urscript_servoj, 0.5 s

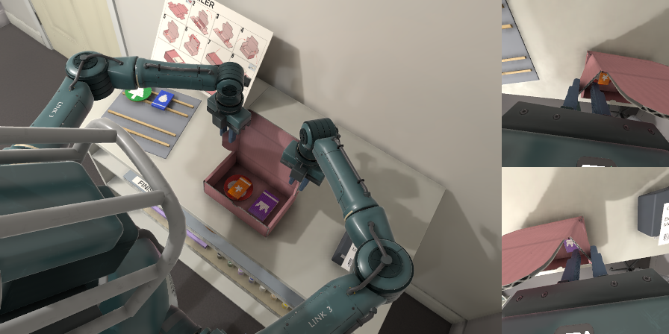R joints 98 21 -102 77 99 -83 50, 533 -92 181, -1 0 -100, 7 -100 0, 20. L joints 90 30 -89 83 90 -90 50, 528 141 182, 1 -1 -100, -4 -100 0, 22. Torso joints 432. Base. Camera 65 -217 968, 46 26 -85, 62 -78 9
servoj([1.7054, 0.3663, -1.7749, 1.3358, 1.7340, -1.4557, 0.8813]) # right
rq_move(209) # right
servoj([1.5710, 0.5288, -1.5597, 1.4479, 1.5642, -1.5712, 0.8759]) # left
rq_move(205) # left
set_torso([0.432])
set_base([0.000, 0.000, 0.0000])

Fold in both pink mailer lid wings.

servoj([1.7273, 0.4424, -1.7052, 1.3371, 1.7488, -1.4928, 0.5031]) # right
rq_move(130) # right
servoj([1.6015, 0.5963, -1.5007, 1.4426, 1.5972, -1.5946, 0.4994]) # left
rq_move(131) # left
